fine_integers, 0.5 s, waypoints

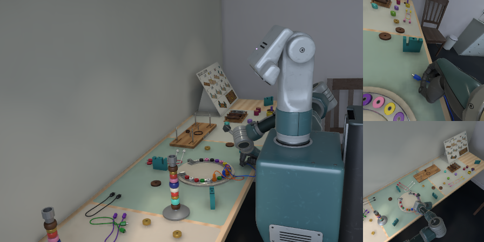R 290 -673 -5, 28 -16 -95, -52 -86 -1, 0, tips 18 39 106, 20 50 107, 6 43 73, -10 40 65, -22 39 59. Base. Camera -5 764 699, 36 -88 -32, -93 -36 -6
29010,-67301,-482,29156,-8142,4819,0,1774,3876,10553,1979,4952,10692,610,4332,7306,-1017,4005,6529,-2158,3919,5888,0,0,0

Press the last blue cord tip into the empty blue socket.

28827,-67222,2784,29741,-7631,3522,63,1963,5360,9643,2265,3506,9697,620,4342,6717,-1008,4003,5960,-2097,3973,5400,-36,62,-1
